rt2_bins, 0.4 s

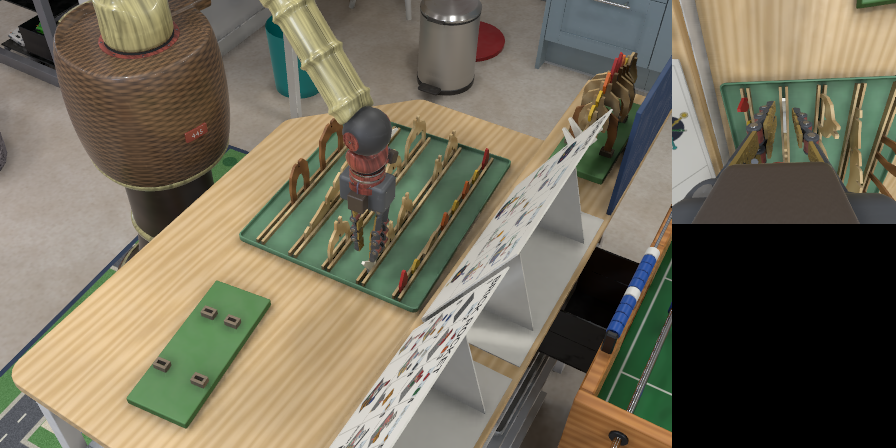R 749 14 92, -1 1 -100, -96 -28 0, 26. Base. Camera 1472 -710 1171, -53 47 -71, 69 72 -3

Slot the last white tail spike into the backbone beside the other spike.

0 128 128 126 128 128 128 205 128 128 128
